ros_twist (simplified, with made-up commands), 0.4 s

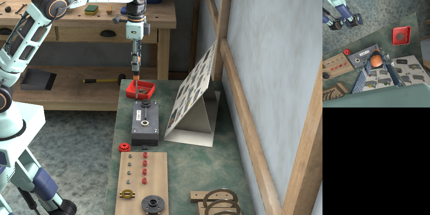R 400 393 250, 0 -1 -100, -8 100 -1, 32. Base. Camera 799 -1054 1051, -16 81 -56, 98 22 3

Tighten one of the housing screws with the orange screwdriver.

twist: {linear: {x: 0.005, y: 0.000, z: -0.004}, angular: {x: -0.01, y: 0.01, z: -1.10}}
gripper: {position: 0.023}
cmd_vel: {linear: {x: 0.000, y: 0.000}, angular: {z: 0.000}}
